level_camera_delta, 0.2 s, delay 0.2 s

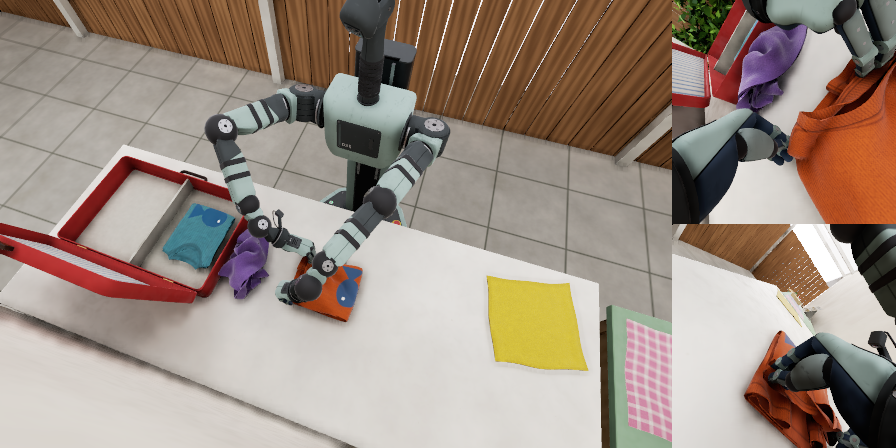R -81 1046 464, 32 94 -11, 89 -34 -29, 0, tips 13 33 105, 18 43 106, 3 40 106, -10 38 102. L -131 1044 327, 14 99 -6, 92 -15 -36, 0, tips 10 -53 99, 17 -36 103, 4 -33 102, -11 -39 102. Base. Camera 1082, 0 87 48, 100 0 0

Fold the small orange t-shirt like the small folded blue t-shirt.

R496500501503500507500t503516490i499494495m500504498r499513501 L494501501502500503500t505503498i500498499m500490501r500489501 B500500500
